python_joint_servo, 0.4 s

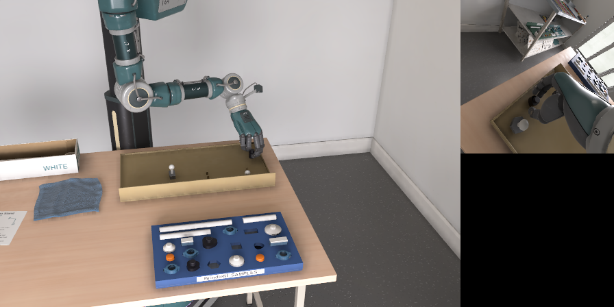R joints 0 0 -58 87 -37 -83 87, 339 92 768, 1 1 -100, 90 -43 0, 30, tips 15 25 124, 24 70 125, 6 69 125, -10 40 66, -22 39 59. Torso joints 841. Base. Camera 1059 -1209 1600, -46 74 -49, 85 52 0
arm.servo_j([-0.002, 0.003, -1.019, 1.514, -0.651, -1.451, 1.526])
arm.gripper.move(0.030)
arm.move_thumb(0.015, 0.025, 0.124)
arm.move_index(0.024, 0.070, 0.125)
arm.move_middle(0.006, 0.069, 0.125)
arm.move_ring(-0.010, 0.040, 0.066)
arm.move_little(-0.022, 0.039, 0.059)
torso.move(0.841)
base.move(0.000, 0.000, 0.000)

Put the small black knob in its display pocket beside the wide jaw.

arm.servo_j([-0.003, 0.002, -1.019, 1.510, -0.651, -1.447, 1.529])
arm.gripper.move(0.021)
arm.move_thumb(0.015, 0.029, 0.124)
arm.move_index(0.024, 0.065, 0.125)
arm.move_middle(0.006, 0.064, 0.126)
arm.move_little(-0.021, 0.039, 0.058)
